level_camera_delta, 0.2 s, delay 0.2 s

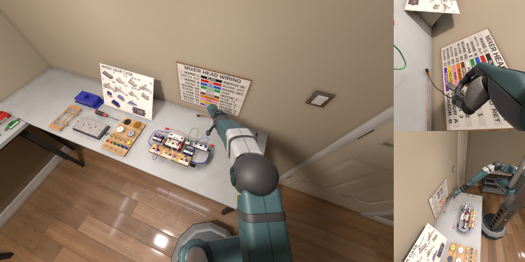R 106 723 563, 28 87 39, -45 -24 86, 0, tips 18 38 108, 19 50 109, 6 46 61. Base. Head 82 58. Camera 931, 0 85 53, 100 0 0

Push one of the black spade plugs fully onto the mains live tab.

R479514421522470458500t504526479i506477478m500499502 B500500500
